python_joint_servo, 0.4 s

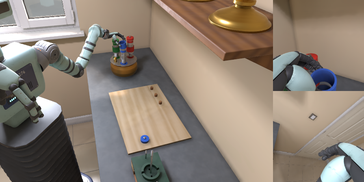R joints 124 67 -70 69 135 -121 73, 496 -262 632, 0 0 -100, 100 0 0, 81, tips 13 -10 103, 18 89 104, 3 90 105. L joints -1 35 84 106 66 -100 64, 184 748 279, 70 8 -71, -4 -99 -14, 45, tips 13 -9 105, 20 -66 105, 5 -67 105. Torso joints 353. Base. Camera 841 -446 920, -33 71 -62, 91 42 0
right.servo_j([2.159, 1.167, -1.228, 1.209, 2.353, -2.111, 1.266])
right.gripper.move(0.081)
right.move_thumb(0.013, -0.010, 0.103)
right.move_index(0.018, 0.089, 0.104)
right.move_middle(0.003, 0.090, 0.105)
left.servo_j([-0.021, 0.610, 1.465, 1.844, 1.152, -1.737, 1.114])
left.gripper.move(0.045)
left.move_thumb(0.013, -0.009, 0.105)
left.move_index(0.020, -0.066, 0.105)
left.move_middle(0.005, -0.067, 0.105)
torso.move(0.353)
base.move(0.000, 0.000, 0.000)

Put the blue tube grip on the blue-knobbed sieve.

right.servo_j([2.158, 1.168, -1.228, 1.210, 2.352, -2.110, 1.265])
left.servo_j([-0.021, 0.677, 1.447, 1.763, 1.200, -1.867, 1.215])
left.gripper.move(0.030)
left.move_thumb(0.013, -0.020, 0.104)
left.move_index(0.020, -0.062, 0.105)
left.move_middle(0.005, -0.062, 0.105)
